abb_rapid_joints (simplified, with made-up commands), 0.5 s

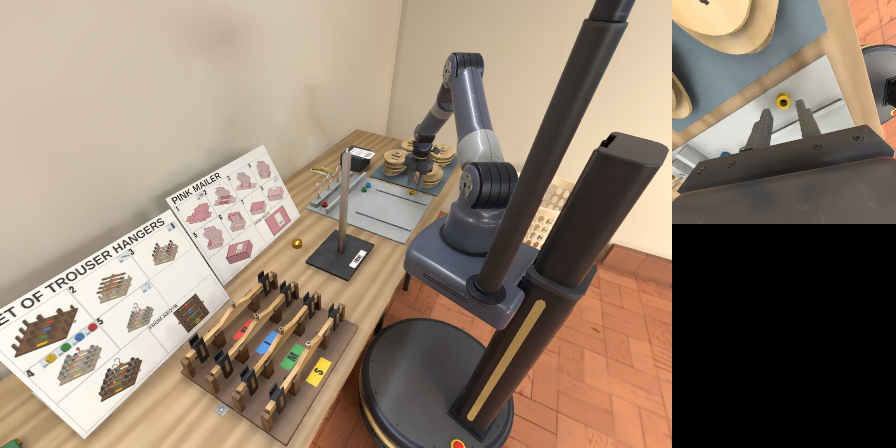R joints 41 62 76 0 42 -131, 447 -337 60, 1 0 -100, -100 0 -1, 35. Torso joints 544. Base. Camera -172 795 776, 55 -58 -60, -71 -70 4
MoveAbsJ [41.1,62.4,75.6,0.1,41.5,-131.4], v10, fine, tool0;
g_MoveTo 35.5;
Set_torso [543.8];
Set_base [0.0,0.0,0.0];

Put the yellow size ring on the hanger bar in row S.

MoveAbsJ [40.9,67.0,74.6,-0.3,37.5,-131.3], v80, fine, tool0;
